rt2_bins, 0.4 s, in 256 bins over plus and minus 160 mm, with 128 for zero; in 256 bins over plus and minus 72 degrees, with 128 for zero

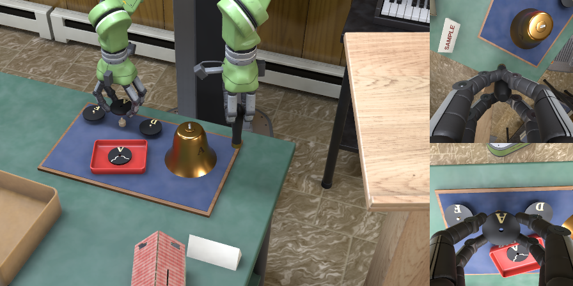R 475 -250 80, 0 0 -100, 35 94 0, 40, tips 19 -28 146, 18 28 146, -18 29 146, -18 -29 146. L 678 26 228, 0 0 -100, -100 -9 0, 0, tips 19 4 146, 18 -5 146, -18 -5 146, -18 5 146. Base. Camera 1614 -53 1065, -71 2 -70, 2 100 1

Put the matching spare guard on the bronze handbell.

0 159 173 160 128 128 128 205 128 128 128 128 128 128 128 128 128 128 128 128 128 128 128 128 128 128 255 128 128 128 128 128 128 128 128 128 128 128 128 128 128 128
